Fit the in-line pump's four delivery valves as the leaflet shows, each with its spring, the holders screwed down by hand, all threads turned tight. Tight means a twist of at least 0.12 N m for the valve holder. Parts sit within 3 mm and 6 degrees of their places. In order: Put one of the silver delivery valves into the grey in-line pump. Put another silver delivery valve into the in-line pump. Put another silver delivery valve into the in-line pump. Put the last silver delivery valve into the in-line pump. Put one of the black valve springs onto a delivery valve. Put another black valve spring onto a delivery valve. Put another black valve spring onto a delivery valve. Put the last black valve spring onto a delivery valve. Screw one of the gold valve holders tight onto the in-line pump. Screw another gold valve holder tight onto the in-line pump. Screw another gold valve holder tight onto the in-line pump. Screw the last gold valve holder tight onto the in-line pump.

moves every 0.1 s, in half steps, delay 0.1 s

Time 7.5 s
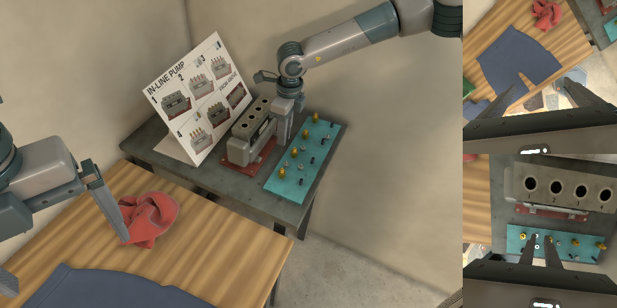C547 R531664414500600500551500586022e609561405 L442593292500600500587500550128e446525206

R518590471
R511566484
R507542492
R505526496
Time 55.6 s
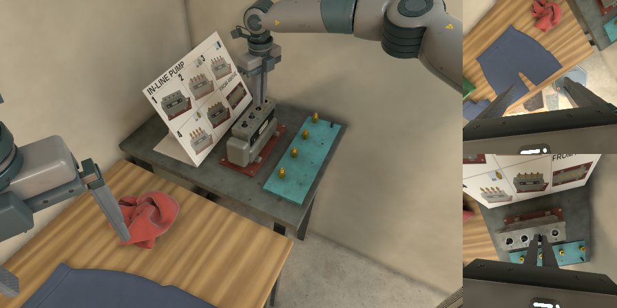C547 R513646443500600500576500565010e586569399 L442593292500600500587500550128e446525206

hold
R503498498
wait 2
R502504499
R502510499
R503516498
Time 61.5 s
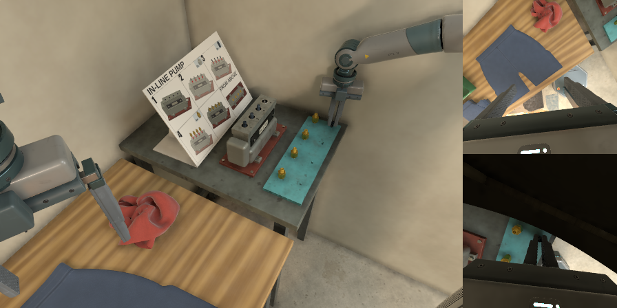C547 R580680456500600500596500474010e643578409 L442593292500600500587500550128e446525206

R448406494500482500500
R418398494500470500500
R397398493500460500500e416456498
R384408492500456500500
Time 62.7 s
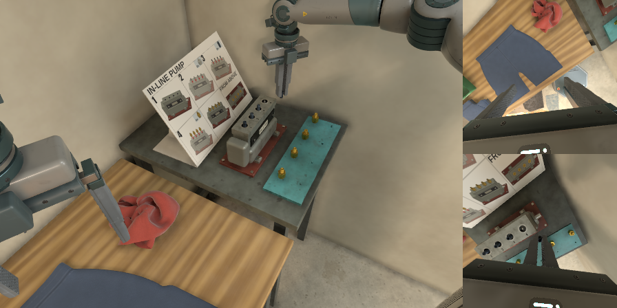C547 R530646454500600499593500536010e601568404 L442593292500600500587500550128e446525206

R435498494501464502500
R465508494
R485510496501488502500
R496508498
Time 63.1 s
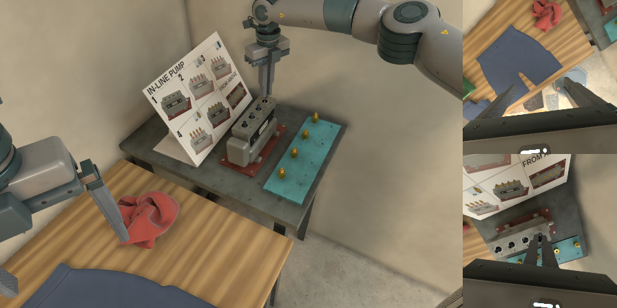C547 R519645453500600499585500552010e586572399 L442593292500600500587500550128e446525206

R502506499
R503504498
hold
hold
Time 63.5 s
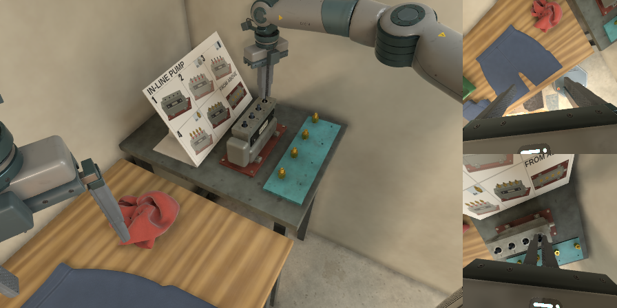C547 R518647453500600500585500553010e584573398 L442593292500600500587500550128e446525206

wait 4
R506498498
R508498497
hold
hold
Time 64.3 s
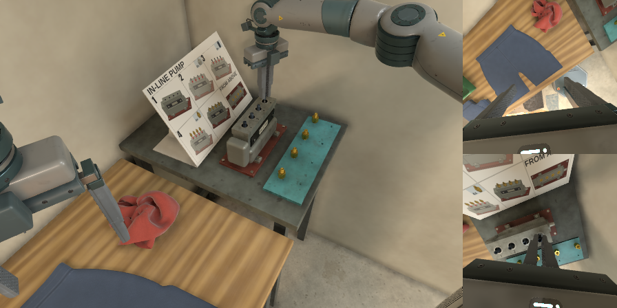C547 R519647453500600500585500553010e585573399 L442593292500600500587500550128e446525206

hold
hold
R503504498
R503510498
R503516498
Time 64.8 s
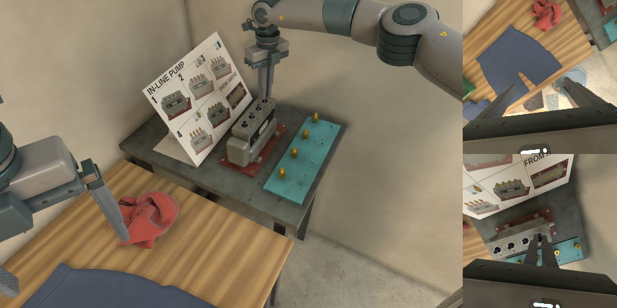C547 R519647453500600500585500553010e585573399 L442593292500600500587500550128e446525206

R503520498
R503516498
R503512498502500499523
hold
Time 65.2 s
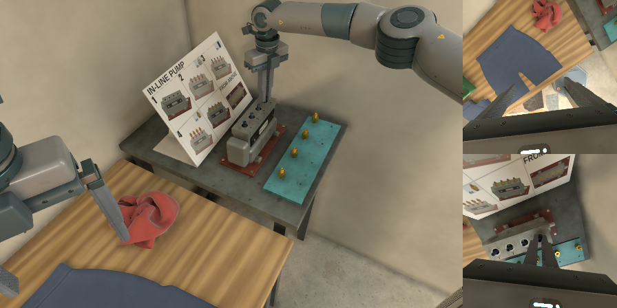C547 R519650453500600500585500553011e585575399 L442593292500600500587500550128e446525206

hold
hold
hold
hold
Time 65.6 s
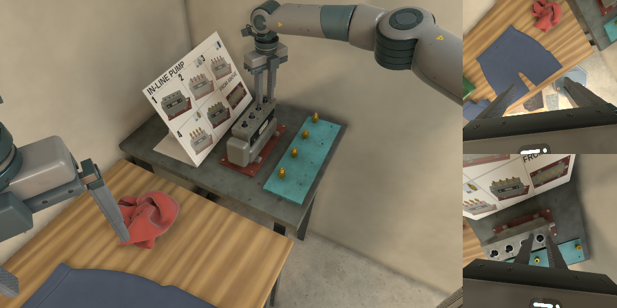C547 R519651453501600500585499553033e584575399 L442593292500600500587500550128e446525206

hold
R505480496500504503500
R505462496500510503500
R507434492501518502500
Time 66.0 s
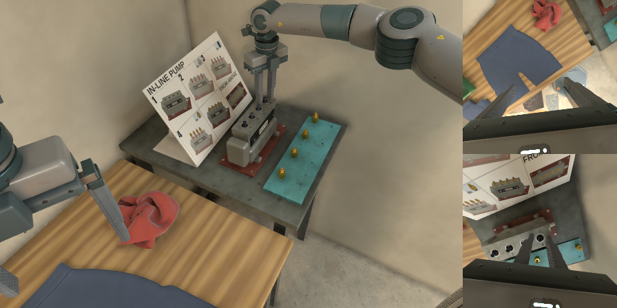C547 R519650453500600500585500552033e585575399 L442593292500600500587500550128e446525206

R507422482500524500500
R512432456500524500500e532438506
R517450430500524500500e558438514
R525478404500524500500e574442519
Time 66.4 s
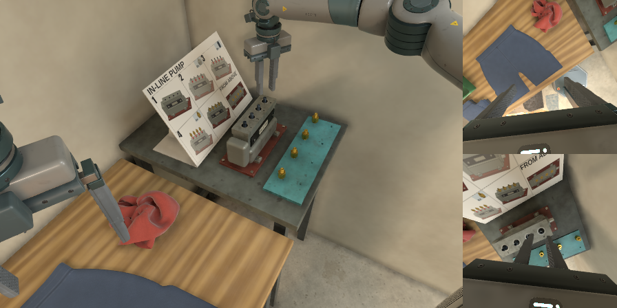C547 R519638448500600501592500540033e591564400 L442593292500600500587500550128e446525206

R528502381498526501500e576452518
R531524369497526500500
R531540364497528500500
R529554366497528500500
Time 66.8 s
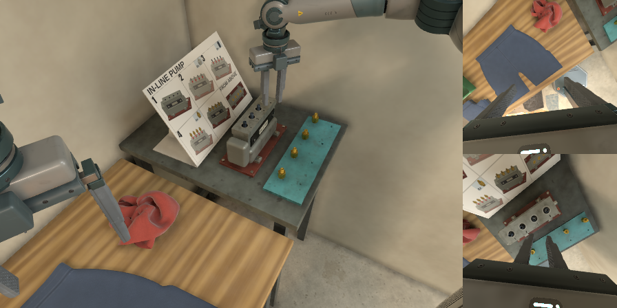C547 R523640429500600501596500527033e603557402 L442593292500600500587500550128e446525206

R527568370498528501500
R527580377498528501500
R526592388498528501500e504514505
R522604403497526500500
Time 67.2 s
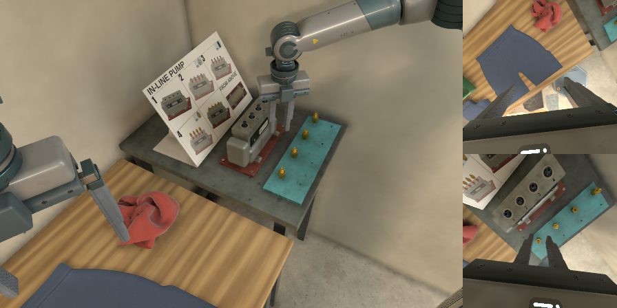C547 R527652409500600501599500511033e608557404 L442593292500600500587500550128e446525206

R518618424497522500500
R513622448497516500500
R509616468498510501500
R505598486
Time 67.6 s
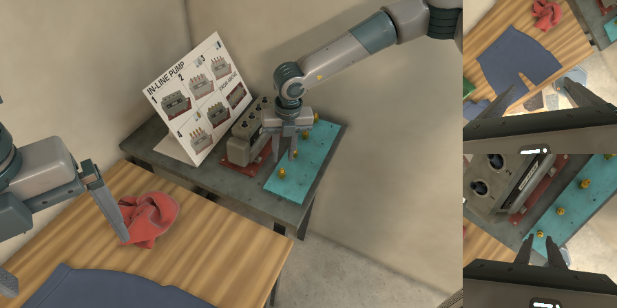C547 R529671400501600500600499501033e605565405 L442593292500600500587500550128e446525206

R504574495
R503550498e486534501
R503532498e490522500
R502516499e492510499
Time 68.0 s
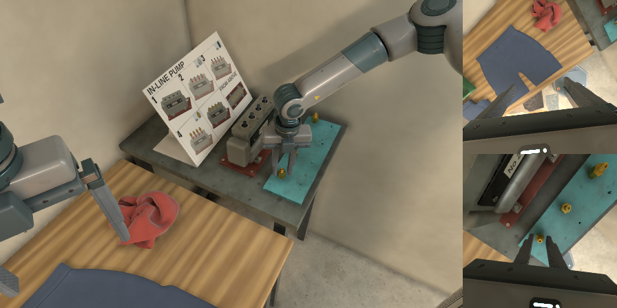C547 R529681399500600500600500500033e603571405 L442593292500600500587500550128e446525206

R503510500
hold
hold
hold
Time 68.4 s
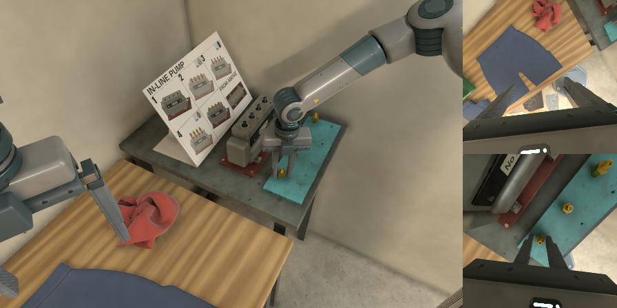C547 R529683399500600500600500500033e602572405 L442593292500600500587500550128e446525206

hold
hold
hold
R500498500
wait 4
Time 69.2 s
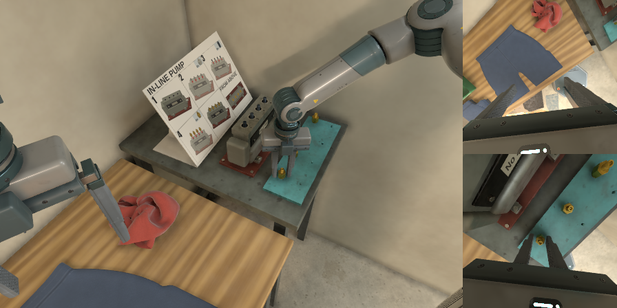C547 R529683399500600500600500500033e602572405 L442593292500600500587500550128e446525206

R504498499500500500467
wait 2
R502498499
R502488499
R502472499
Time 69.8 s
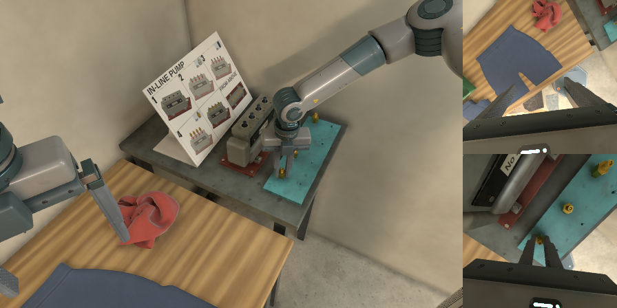C547 R529683399500600500600500500021e602572405 L442593292500600500587500550128e446525206

R496442505
R487410512
R472386526
R458378537e484448485
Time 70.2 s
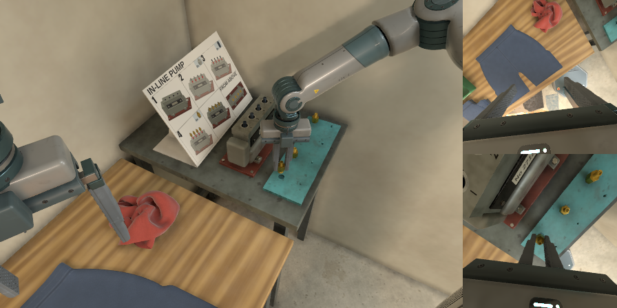C547 R527671401500600500600500500021e603566404 L442593292500600500587500550128e446525206

R445376546e468454481
R435382554e455462476
R428386561e445472474
R424392565
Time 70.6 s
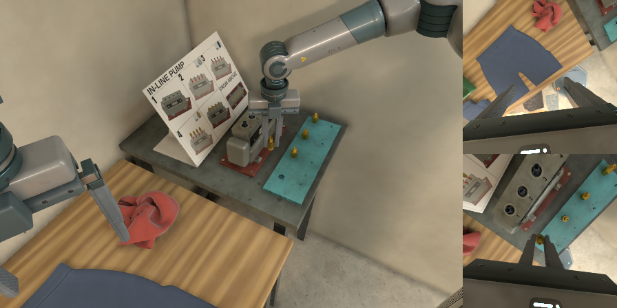C547 R519655408500600500600500500021e600560402 L442593292500600500587500550128e446525206

R425404566501502502500
R427426562
R440454553
R456486538
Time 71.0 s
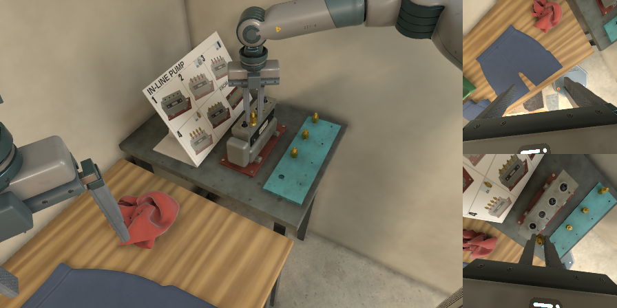C547 R505640420500600499600500499021e586558396 L442593292500600500587500550128e446525206

R475506524
R490514513
R496512505
R501508502
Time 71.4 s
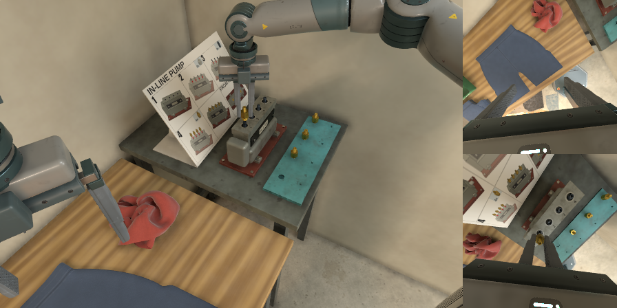C547 R501641423500600500600500499021e582561395 L442593292500600500587500550128e446525206

hold
hold
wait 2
R503504498
R504512499
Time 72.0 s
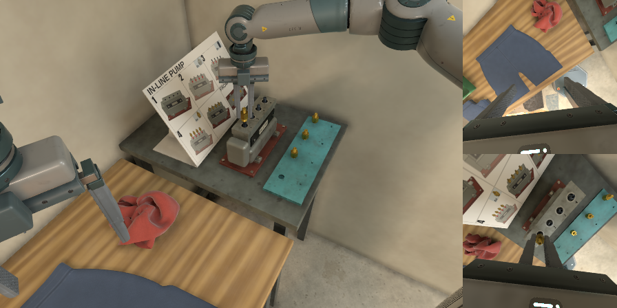C547 R501642423500600500600500499021e582562395 L442593292500600500587500550128e446525206

R504522499
R504526499
R503526498
R503520498
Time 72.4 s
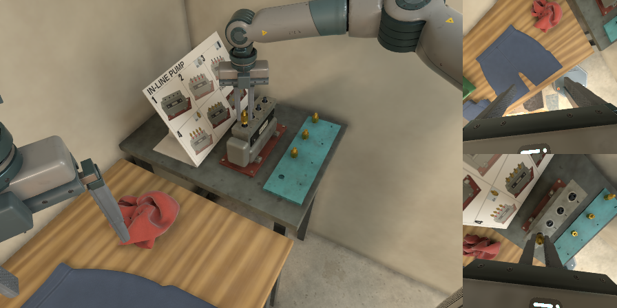C547 R501646423500600500600500499021e582564395 L442593292500600500587500550128e446525206

R502514499
R502508499
hold
hold
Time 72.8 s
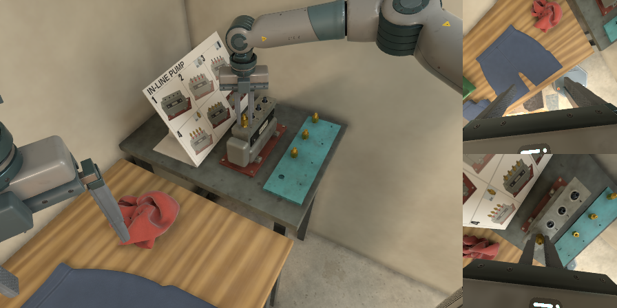C547 R501648423500600500600500499021e581565396 L442593292500600500587500550128e446525206

hold
R503500498500546500500
R503502498500594500500e488490491
R503500498500630500500
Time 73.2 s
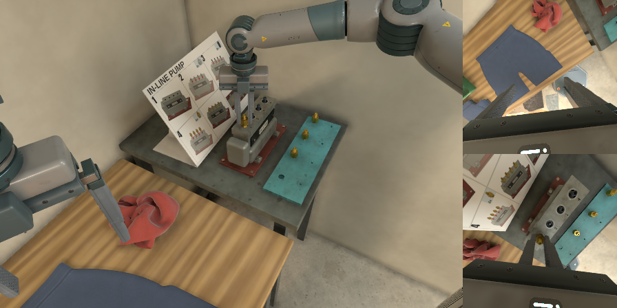C547 R501648423500600500598500480021e581565395 L442593292500600500587500550128e446525206

R503500498500646500500
R503500498500650500500
R503500498500652500500
R503500498500654500500e485486486
